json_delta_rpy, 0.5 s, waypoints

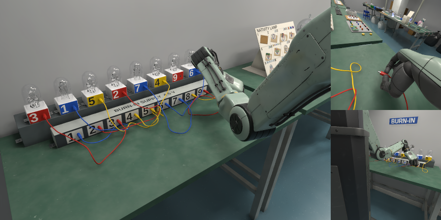R 314 -524 64, 4 -33 -94, -99 -13 0, 0, tips 23 42 128, 26 66 130, 8 54 75, -13 52 66. Base. Camera 218 427 554, 33 -79 -51, -92 -39 0

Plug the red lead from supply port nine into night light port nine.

{"arm": {"position": {"x": 105.2, "y": -15.7, "z": 42.2}, "rotation": {"roll": 1.4, "pitch": 0.2, "yaw": 30.7}, "thumb": {"thumb_x": 3.4, "thumb_y": 14.2, "thumb_z": -7.6}, "index": {"index_x": 2.1, "index_y": -11.9, "index_z": -7.4}, "middle": {"middle_x": 0.0, "middle_y": -0.3, "middle_z": 0.1}, "ring": {"ring_x": 0.0, "ring_y": -0.3, "ring_z": 0.5}}}
